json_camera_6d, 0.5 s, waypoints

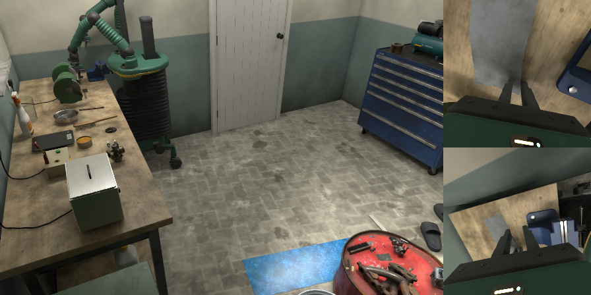R -1142 -777 2664, -23 89 40, 88 2 47, 30. L -1140 -512 2579, -5 89 45, 82 -22 52, 22. Base. Camera 1621, 0 -84 -55
{"right": {"position": [-1.142, -0.777, 2.664], "rotation": [-0.414, -0.455, 0.788, 0.881, 0.015, 0.472], "gripper": 0.030}, "left": {"position": [-1.140, -0.512, 2.579], "rotation": [-0.567, -0.396, 0.722, 0.822, -0.220, 0.525], "gripper": 0.022}, "base": [0.000, 0.000, 0.000]}

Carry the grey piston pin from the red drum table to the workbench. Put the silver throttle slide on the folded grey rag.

{"right": {"position": [-1.141, -0.777, 2.664], "rotation": [-0.414, -0.455, 0.788, 0.881, 0.016, 0.472], "gripper": 0.030}, "left": {"position": [-1.061, -0.674, 2.507], "rotation": [-0.432, -0.370, 0.823, 0.883, 0.014, 0.470], "gripper": 0.029}, "base": [0.000, 0.000, 0.000]}
